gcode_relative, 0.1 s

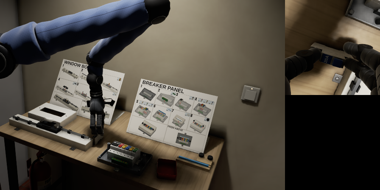R 322 -600 68, -6 -13 -99, -97 22 3, 38, tips 0 -31 176, 15 27 177, -15 32 178. Base. Camera -966 -582 829, 90 -15 -40, -12 -99 9

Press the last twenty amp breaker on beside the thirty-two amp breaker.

G91 G1 X-0.4 Y0.2 Z0.8 A0.0 B0.0 C0.0 S21.8
